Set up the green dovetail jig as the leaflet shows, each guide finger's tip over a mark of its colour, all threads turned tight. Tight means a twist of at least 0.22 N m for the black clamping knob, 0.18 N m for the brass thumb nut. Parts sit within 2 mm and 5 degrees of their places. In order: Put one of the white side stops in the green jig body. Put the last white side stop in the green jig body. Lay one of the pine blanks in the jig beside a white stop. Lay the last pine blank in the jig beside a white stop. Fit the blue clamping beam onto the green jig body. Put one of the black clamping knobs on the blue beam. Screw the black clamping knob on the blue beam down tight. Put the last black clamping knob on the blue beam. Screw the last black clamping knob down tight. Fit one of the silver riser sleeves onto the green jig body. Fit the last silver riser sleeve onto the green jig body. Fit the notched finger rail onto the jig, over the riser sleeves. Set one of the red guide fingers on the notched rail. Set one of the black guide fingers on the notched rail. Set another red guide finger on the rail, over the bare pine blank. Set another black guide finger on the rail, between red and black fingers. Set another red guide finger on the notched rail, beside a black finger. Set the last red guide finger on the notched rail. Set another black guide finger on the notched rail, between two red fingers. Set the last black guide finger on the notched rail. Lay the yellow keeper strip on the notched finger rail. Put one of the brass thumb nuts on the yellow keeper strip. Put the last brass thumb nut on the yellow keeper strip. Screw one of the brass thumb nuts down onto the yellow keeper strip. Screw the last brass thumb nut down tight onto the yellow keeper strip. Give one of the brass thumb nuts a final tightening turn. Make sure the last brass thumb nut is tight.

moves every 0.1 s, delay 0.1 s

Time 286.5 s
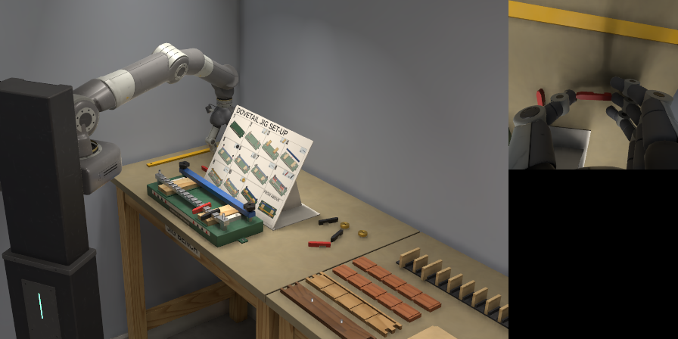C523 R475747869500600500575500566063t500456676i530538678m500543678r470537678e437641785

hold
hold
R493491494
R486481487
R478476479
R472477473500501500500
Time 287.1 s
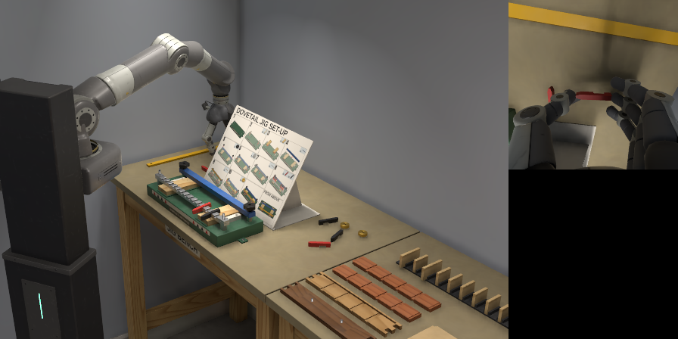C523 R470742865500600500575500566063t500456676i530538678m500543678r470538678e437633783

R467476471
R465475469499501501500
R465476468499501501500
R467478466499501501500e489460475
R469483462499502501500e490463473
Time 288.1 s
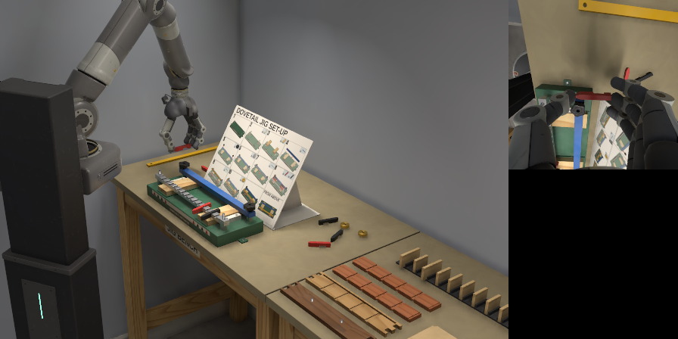C523 R438724823500600501578499563063t500456676i530538678m500543678r470538678e426586755

R489501449
R495502448499501501500
R500503447
R503503447499501501500
R504504450
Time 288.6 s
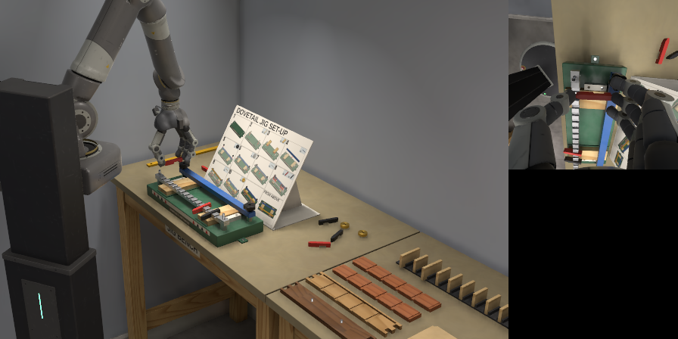C523 R435725794500600501579499561063t500456676i530538678m500543678r470538678e420575740

R504505455500501500500
R504507463500501500500
R503509471499501500500
R502510482
R501511491
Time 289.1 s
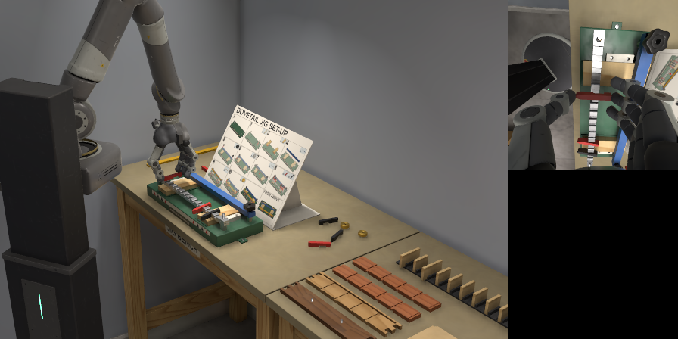C523 R437729773500600501580499560063t500456676i530538678m500543678r470538678e419572731

R500510497
R500509499
R500505500
hold
hold
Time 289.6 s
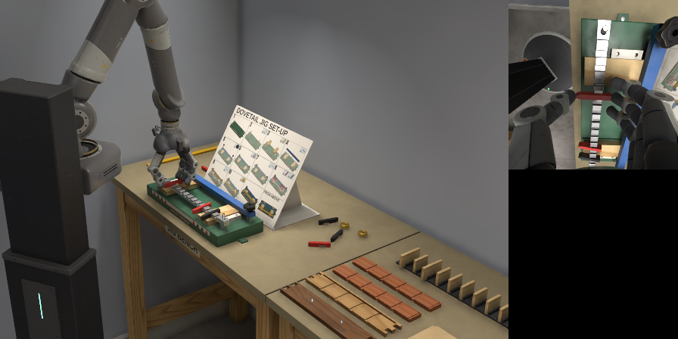C523 R437733771500600500580500560063t500456676i530538678m500543678r470538678e422574734

R500501500
R500503500501500500500
R500503500
R499504500
R499506500
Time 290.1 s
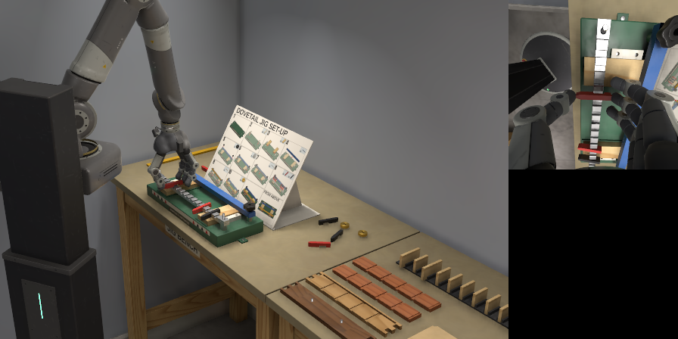C523 R437734771500600501580499560063t500456676i530538678m500543678r470538678e422574734

R500507500
R501507500
R500506500
R500504500
hold
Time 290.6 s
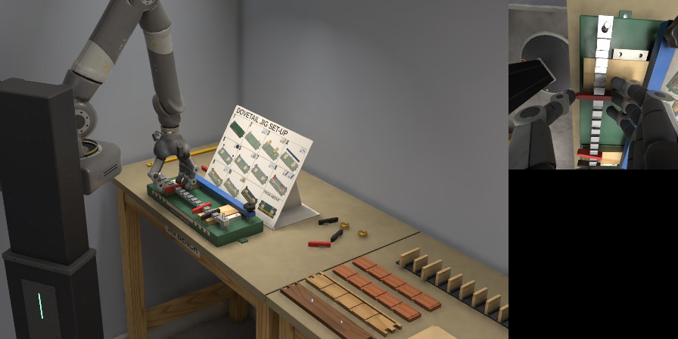C523 R437738771500600501580499560063t500456676i530538678m500543678r470538678e424576737

hold
Rt500501500m500498500
Rm500499500
Rt500499500i500501500m500501500r500501500
Rt500498500i500503500m500502500r500503500
Rt500496500i500504500m500504500r500504500
Rt500495500i500505500m500505500r500505500
Rt500495500i500507500r500508500
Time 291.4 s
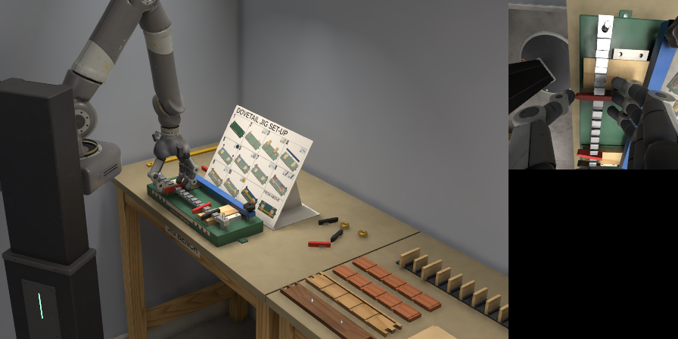C523 R437738771500600501580499560067t500454676i530540678m500545678r470540678e424576738

Ri500506500m500502500
hold
hold
R500499500
R500493500
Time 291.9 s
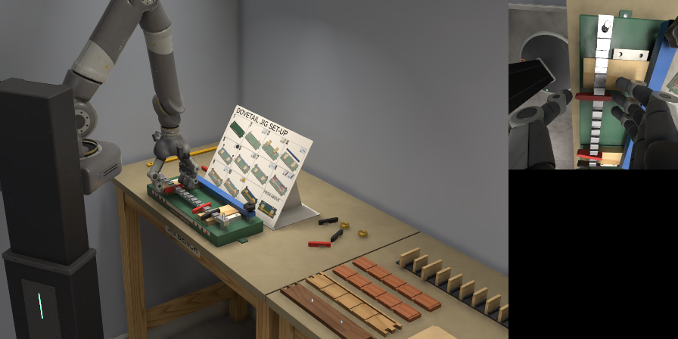C523 R437738771500600501580499560075t500450676i530547678m500548678r470547678e424576738

R500486500
R500483499
R499484499
R500491500e497496490
Re502500495
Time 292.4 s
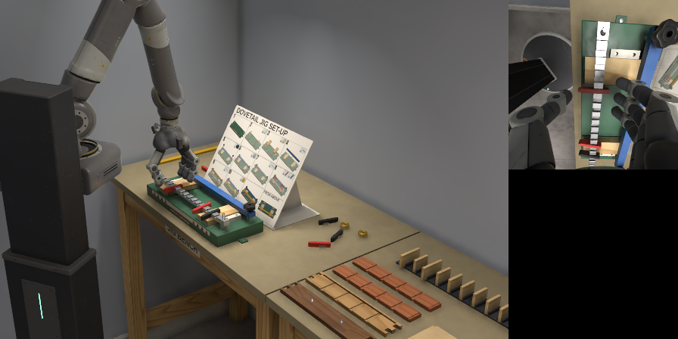C523 R437731771500600501580499560075t500450676i530547678m500548678r470548678e420572732

hold
hold
Ri500501500r500501500
Rt500494502i500513502m500506501r500512502
Rt500480504i500535501m500520503r500535501
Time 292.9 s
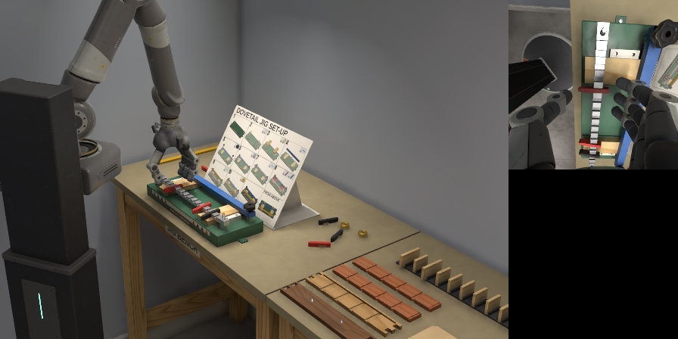C523 R437731771500600501580499560075t500450676i530548678m500548678r470548678e420572731

Rt500465502i500551494m500531502r500551494
Rt500468499i500553484m500530499r500553484
Rt500477496i500537482m500523496r500537482
Rt500488496i500519489r500519488
Ri500512491r500511492
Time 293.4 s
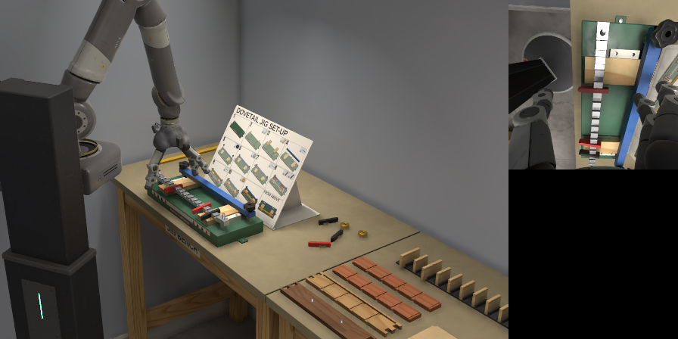C523 R437731771500600501580499560151t500412678i530614665m500587679r470614665e420572731

Ri500508493m500502500
R501499499t500502499i500504496m500495500r500506495
R508495493t500512500m500487500r500504497
R518492486500501500500
R528491479t500510500m500489500
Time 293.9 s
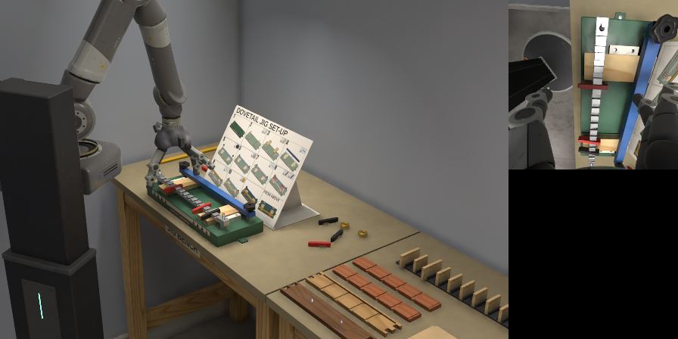C523 R440729769500600501580499560141t500416676i530620661m500580678r470625657e420572729

R535491474500502500500t500507500m500488500
R538491471t500507500m500488500
R539491469500502500500t500506500m500489500
R539491469500502500500t500507499m500488500
R539491469499502500500t500507499m500488500e508503478
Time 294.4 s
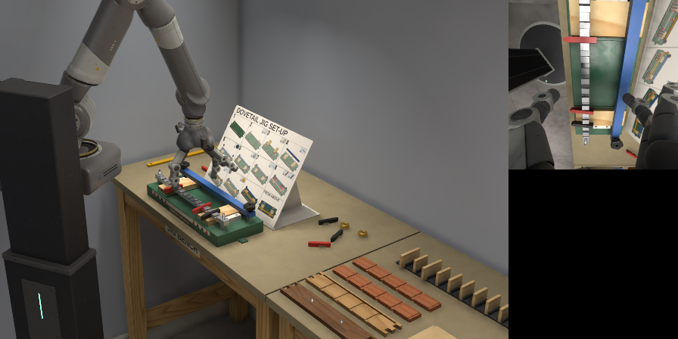C523 R460724754500600502582499557113t500427677i530620661m500563678r470625657e423571716

R540491469t500508499m500488500
R540491470500502499500t500509500m500495500
R540491470500502499500t500509500m500495500
R539491469499502500500t500510500
R540491469499502500500t500510500
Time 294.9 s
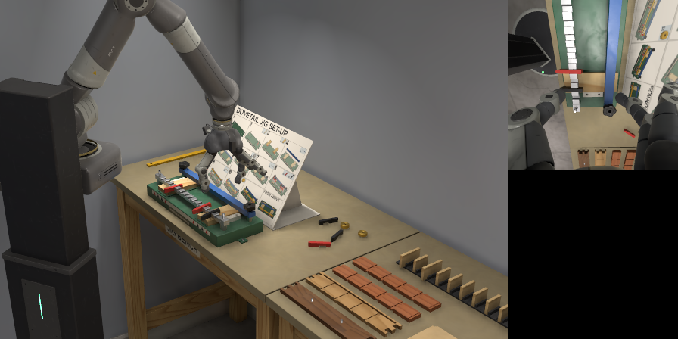C523 R482719737500600502584499554088t500439676i530620661m500551678r470625657e427573705

R540491469t500499500
R539491470500502499500t500504500i500503497m500488499r500498502
R538491471t500503500i500505496m500499500r500499500e513511484
R540491470499502500500m500502500e514512484
R541492471499502500500t500501500m500504500r500501499
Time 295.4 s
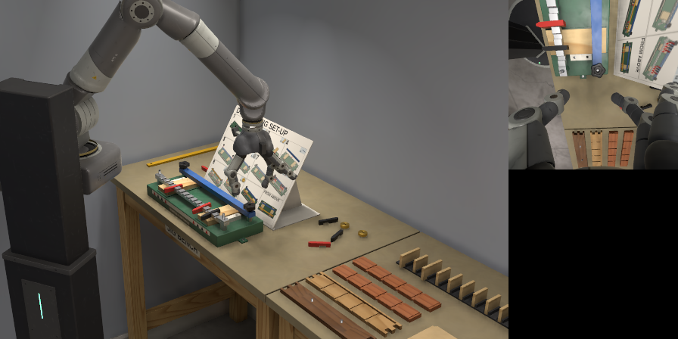C523 R504714720500600501586500552076t500446676i530621661m500545678r470622659e434578697

R543497476500502499500t500503500m500503500r500505496
R545504483500502499500r500505496
R546512494i500502498m500501500
R545519504499501499500
R544523510r500501499
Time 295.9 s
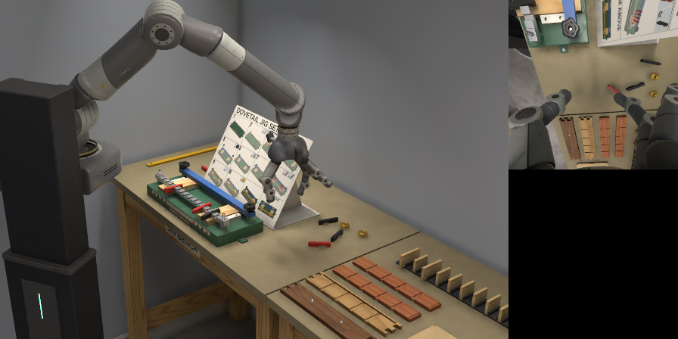C523 R529716711499600501587500549077t500448676i530623659m500548678r470624658e447591692

R543524513499501499500i500503497
R543524514e531544511
R542524514500501499500
R540524514500502499500
R538522515
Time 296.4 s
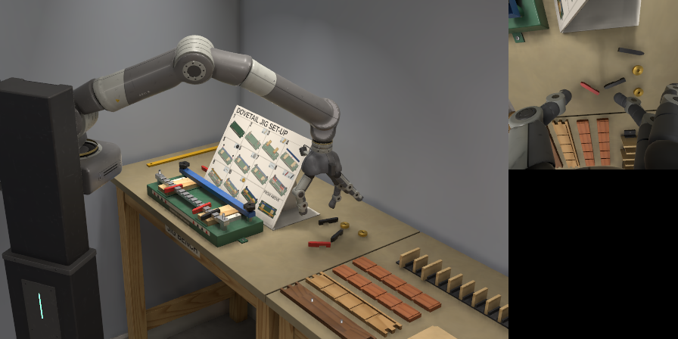C523 R553729717499600500588501547077t500448676i530622659m500548678r470623658e465615699

R532521521500501498500
R526521528
R517519534500502499500
R504516539500504499500
R494512540500504499500
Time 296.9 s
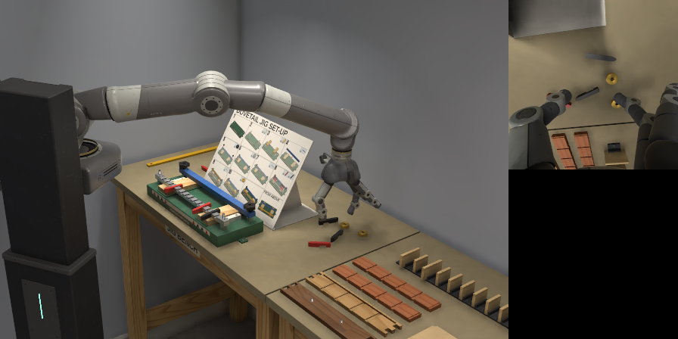C523 R567741732499600500590501543077t500449676i530622659m500548678r470623658e474642712

R488508534500505499500
R488507525500504499500
R493509513500502499500
R497510505
hold
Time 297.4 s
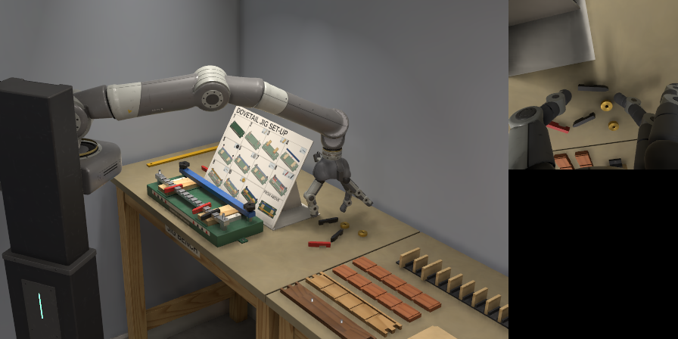C523 R562746745500600500593500537077t500449676i530622659m500548678r470623658e473641720

R500501501
hold
hold
R500506500
R500512499
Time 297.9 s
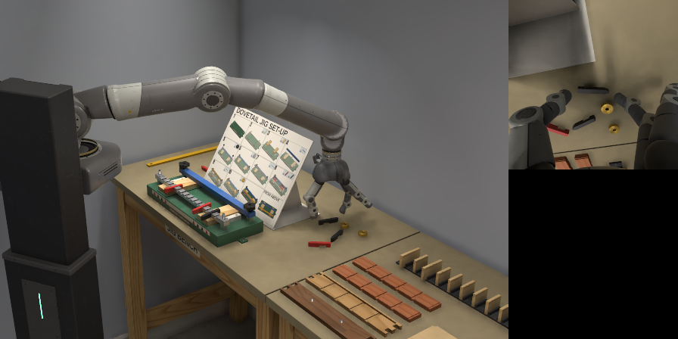C523 R562747746500600500593500537077t500449676i530622659m500548678r470623658e474641720

R500513500
R500510500
R500507500
R500504500500500500500
R500503500
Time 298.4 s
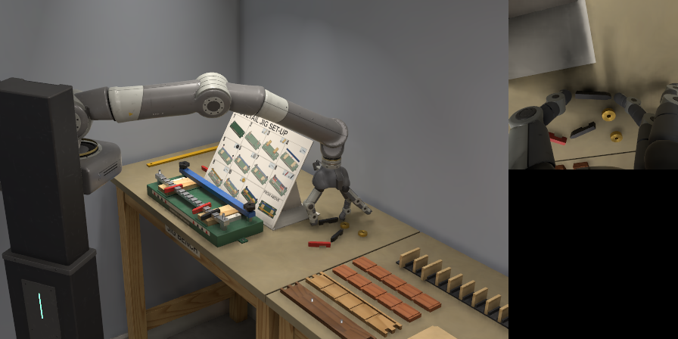C523 R562753746500600500593500537077t500449676i530622659m500548678r470623658e474646720

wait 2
Rt500505500i500502498m500495500
hold
Rt500505500
Rt500505500m500495500
Rt500505500
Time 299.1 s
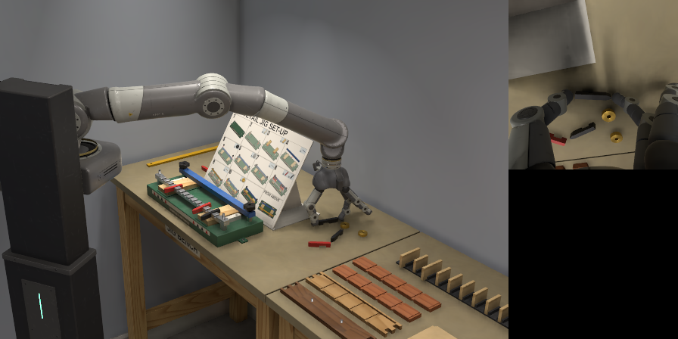C523 R562753746500600500593500537070t500452676i530621660m500545678r470623658e474646720

Rt500504499m500494499r500501499
Rt500515498i500500499m500479496r500498502
Rt500520496i500495504m500471493r500494505
R500499500t500518496i500493506m500476494r500491507
R500496500t500516497i500494505m500480496r500491507
